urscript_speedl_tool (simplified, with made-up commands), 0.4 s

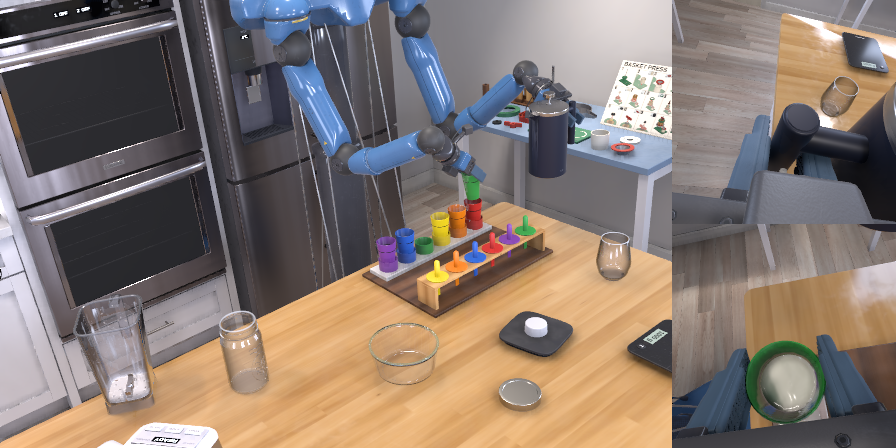R 314 854 1965, 58 69 43, 60 0 -80, 53. L 613 730 1995, 46 47 -75, -84 -5 -55, 24. Base. Camera 1049, -5 44 89, 99 11 0

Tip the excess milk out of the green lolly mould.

right: speedl(in_tool([-0.049, 0.000, -0.047, 0.00, -0.24, 0.00]), a=5)
right: rq_move(136)
left: speedl(in_tool([0.000, 0.000, 0.000, 0.00, 0.00, 0.00]), a=5)
left: rq_move(255)
set_base([0.000, 0.000, 0.000])
